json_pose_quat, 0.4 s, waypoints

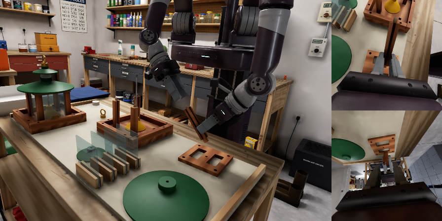R 347 159 1005, -23 61 -76, -94 -35 0, 36. L 315 255 916, 22 -61 -76, -94 -34 0, 19. Base. Camera 810 690 1175, -58 -75 -31, -80 59 7
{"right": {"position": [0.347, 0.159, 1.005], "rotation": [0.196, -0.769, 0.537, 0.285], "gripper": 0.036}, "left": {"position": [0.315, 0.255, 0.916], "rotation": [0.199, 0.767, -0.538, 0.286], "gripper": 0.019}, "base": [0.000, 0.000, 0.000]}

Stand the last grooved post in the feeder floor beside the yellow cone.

{"right": {"position": [0.346, 0.170, 0.994], "rotation": [0.199, -0.768, 0.538, 0.284]}, "left": {"position": [0.315, 0.252, 0.918], "rotation": [0.199, 0.768, -0.539, 0.284], "gripper": 0.000}}
